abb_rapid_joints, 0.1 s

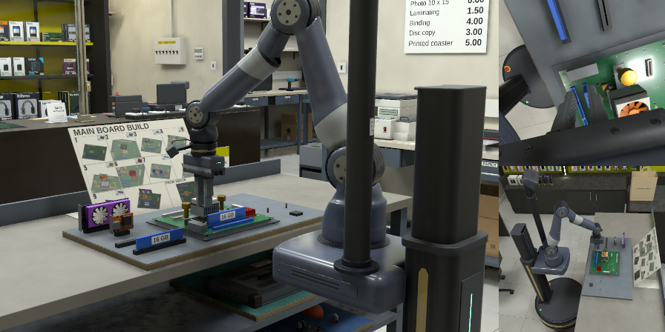R joints -20 28 101 0 51 111, 426 135 107, 0 0 -100, 100 0 0, 20. Torso joints 533. Base. Camera -766 1138 469, 71 -69 -17, -70 -72 0
MoveAbsJ [-20.3,28.1,100.6,-0.2,51.3,110.6], vmax, fine, tool0;
g_MoveTo 19.6;
Set_torso [532.9];
Set_base [0.0,0.0,0.0];

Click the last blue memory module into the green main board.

MoveAbsJ [-26.7,30.5,97.2,0.1,52.1,116.8], vmax, fine, tool0;
Set_base [0.0,-0.1,0.0];
